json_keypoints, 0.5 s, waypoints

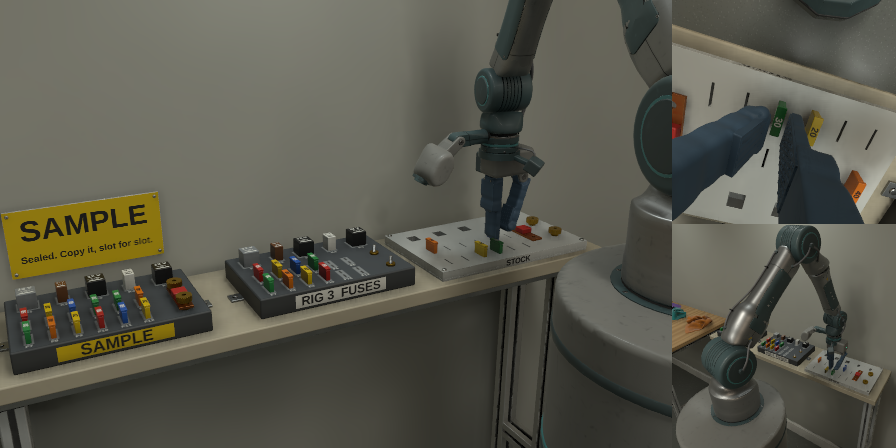R 489 -197 43, 0 0 -100, 19 98 0, 13. Base. Camera -322 745 489, 76 -56 -34, -59 -80 -2
{"arm": {"points": [488.7, -196.2, 163.0, 485.5, -212.9, 43.1, 491.7, -180.4, 43.0]}, "base": [0.0, 0.0, 0.000]}

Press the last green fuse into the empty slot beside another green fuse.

{"arm": {"points": [488.3, -195.2, 152.3, 485.2, -211.9, 32.3, 491.3, -179.3, 32.2]}, "base": [0.0, -0.1, 0.000]}
